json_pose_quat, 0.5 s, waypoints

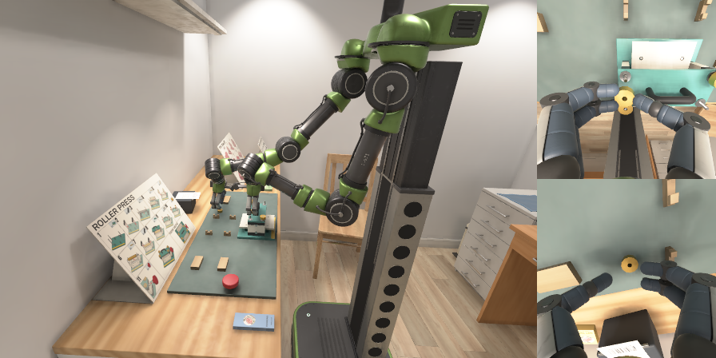R 649 -190 893, 3 0 -100, 15 99 1, 34, tips 0 -26 130, 12 25 131, -12 25 131. L 459 14 984, 0 -1 -100, -8 -100 1, 16, tips 0 16 129, 12 -17 130, -12 -17 131. Base. Camera 377 961 1510, 3 -93 -37, -100 -4 3
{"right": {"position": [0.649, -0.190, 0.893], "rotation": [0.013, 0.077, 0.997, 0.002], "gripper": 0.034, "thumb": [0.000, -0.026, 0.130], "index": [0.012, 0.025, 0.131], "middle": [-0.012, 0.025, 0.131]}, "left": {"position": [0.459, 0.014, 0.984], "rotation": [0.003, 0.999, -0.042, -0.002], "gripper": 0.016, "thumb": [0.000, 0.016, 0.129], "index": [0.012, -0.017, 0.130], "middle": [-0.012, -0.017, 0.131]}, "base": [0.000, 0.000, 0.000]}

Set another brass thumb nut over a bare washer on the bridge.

{"right": {"rotation": [0.004, 0.066, 0.998, 0.002]}, "left": {"position": [0.458, 0.014, 0.984], "rotation": [0.003, 0.999, -0.043, -0.001], "gripper": 0.001, "thumb": [0.000, 0.014, 0.128], "index": [0.012, -0.014, 0.128], "middle": [-0.012, -0.013, 0.129]}}
